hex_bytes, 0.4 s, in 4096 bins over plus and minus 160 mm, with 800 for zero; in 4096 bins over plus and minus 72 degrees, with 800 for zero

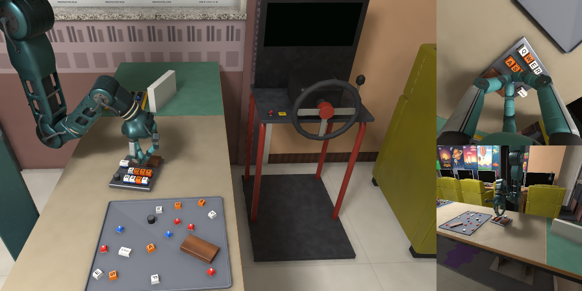R -224 618 792, 1 100 -1, -98 0 -19, 5, tips 0 -4 151, 12 7 151, -12 7 151. Base. Camera 1495, 0 58 81, 100 -1 0

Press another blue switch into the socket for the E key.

27F7497FF7F6807505FFF800800800800800800800800800800800800
